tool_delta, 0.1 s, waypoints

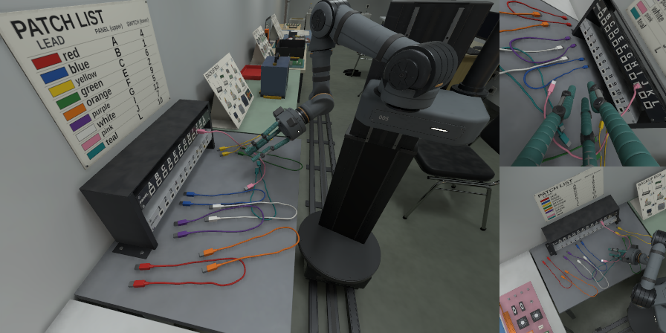R 1 458 630, -81 49 -33, -45 -87 -17, 29. Base. Camera 576, -1 63 77, 100 1 0

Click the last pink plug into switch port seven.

R529462493499517491500 B500500500
